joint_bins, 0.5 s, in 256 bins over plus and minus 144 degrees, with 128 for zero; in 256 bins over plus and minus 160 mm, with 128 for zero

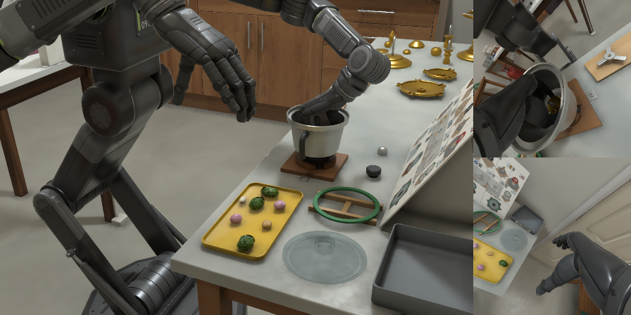R joints 51 76 -25 117 -107 86 -148, 425 -379 320, 0 0 -100, 100 0 0, 96, tips 15 -12 123, 21 106 124, 4 106 125, -13 107 122, -28 104 102. L joints 77 12 -97 56 115 -97 -134, 445 74 66, 0 -8 -100, 100 8 -1, 24, tips 16 -19 124, 15 -72 125, 6 -45 63, -10 -42 56, -22 -42 51. Torso joints 339. Base. Camera 766 -984 584, -40 80 -46, 90 44 -3

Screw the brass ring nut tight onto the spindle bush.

128 128 128 128 128 128 128 255 128 128 128 128 128 128 128 128 128 128 128 128 128 128 128 130 122 122 129 118 121 103 23 127 129 128 128 128 128 128 128 128 128 127 127 128 128 128 128 128 128 128
